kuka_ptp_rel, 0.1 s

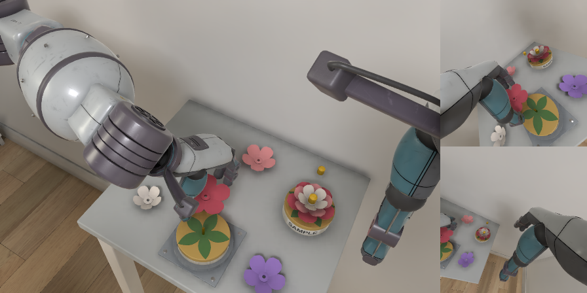R joints 43 108 20 121 98 -73 37, 592 -413 1141, 0 0 -100, 100 0 0, 119, tips 21 -14 152, 30 130 154, 6 130 155. L joints 119 16 -83 122 49 -103 95, 600 -155 875, 0 -1 -100, -100 7 -1, 83, tips 22 -6 153, 30 -109 155, 6 -109 154. Torso joints 282. Camera 310 -381 1459, 52 36 -77, 61 -79 4

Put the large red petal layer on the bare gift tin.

R: PTP_REL {A1 -0.04, A2 0.12, A3 0.08, A4 -0.03, A5 0.09, A6 0.03, A7 0.01}
L: PTP_REL {A1 2.58, A2 -1.69, A3 -1.60, A4 0.15, A5 2.33, A6 -0.57, A7 4.75}
L: GRIP(79.6)
L: SET_thumb({thumb_x 0.0, thumb_y -1.0, thumb_z -0.2})
